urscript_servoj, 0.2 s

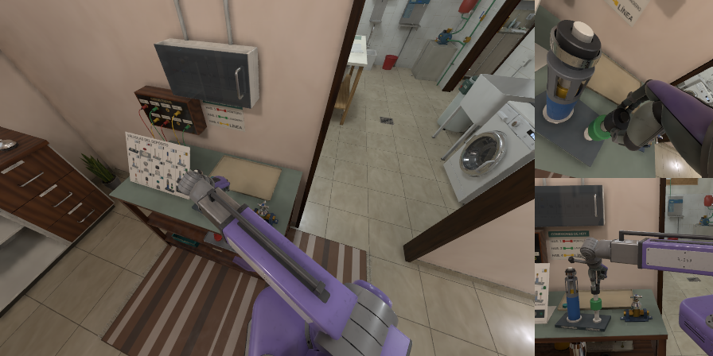R joints -53 91 88 -36 -82 78, 504 424 196, 0 0 -100, 92 -39 0, 32, tips 15 21 122, 24 68 123, 6 68 123, -8 28 67, -17 31 57. Torso joints 661. Base. Head 4 49. Camera 34 178 863, 65 4 -76, 7 -100 0
servoj([-0.9171, 1.5907, 0.088, -0.6246, -1.4317, 1.3544])
rq_move(167)
set_thumb([0.015, 0.021, 0.122])
set_index([0.024, 0.068, 0.123])
set_middle([0.006, 0.068, 0.123])
set_ring([-0.008, 0.028, 0.067])
set_little([-0.017, 0.031, 0.057])
set_torso([0.661])
set_base([0.000, 0.000, 0.0000])
set_head([0.0679, 0.8558])

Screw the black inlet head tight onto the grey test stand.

servoj([-0.9337, 1.5894, 0.122, -0.6467, -1.6293, 1.6094])
rq_move(207)
set_thumb([0.017, 0.040, 0.117])
set_index([0.022, 0.055, 0.120])
set_middle([0.006, 0.057, 0.119])
set_ring([-0.008, 0.028, 0.064])
set_little([-0.016, 0.031, 0.057])
set_base([0.000, 0.000, 0.0001])
